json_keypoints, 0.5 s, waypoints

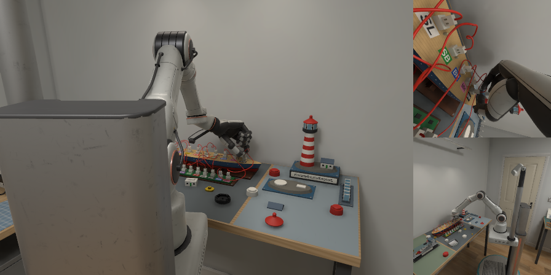R 726 -225 91, -22 -69 -69, 94 -34 5, 6, tips 24 47 155, 25 87 157, 9 62 105, -14 57 93, -30 57 83. Base. Camera -491 -192 534, 95 11 -29, 11 -99 -2
{"arm": {"points": [752.3, -143.0, 174.6, 714.3, -221.0, 90.6, 738.5, -229.9, 91.9], "thumb": [24.5, 47.0, 155.0], "index": [25.2, 86.6, 156.7], "middle": [9.1, 61.5, 104.5], "ring": [-13.7, 57.4, 93.3], "little": [-30.2, 56.6, 83.4]}, "base": [0.0, 0.0, 0.000]}

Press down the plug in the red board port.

{"arm": {"points": [754.6, -133.9, 177.7, 716.8, -211.9, 93.8, 740.5, -220.6, 95.0], "thumb": [24.2, 46.6, 155.0], "index": [24.7, 86.3, 156.5], "middle": [9.1, 62.1, 105.3], "little": [-30.2, 55.5, 84.4]}}
